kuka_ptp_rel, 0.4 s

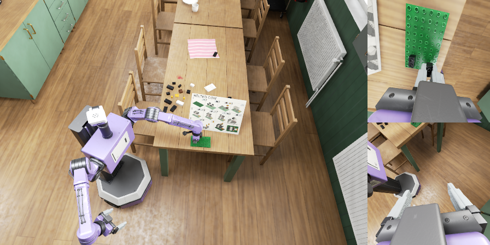R joints 170 6 -48 84 87 -134 -70, 402 -420 1082, 17 62 -77, 96 -27 0, 94. L joints 137 -11 -26 86 48 -70 12, 560 337 804, 0 0 -100, 35 -94 0, 14. Torso joints 552. Base. Camera 786 -542 2431, -19 51 -84, 91 41 4

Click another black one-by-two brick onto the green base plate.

L: PTP_REL {A1 -2.00, A2 0.40, A3 0.33, A4 -0.09, A5 -0.21, A6 2.41, A7 -1.10}
L: GRIP(0.3)
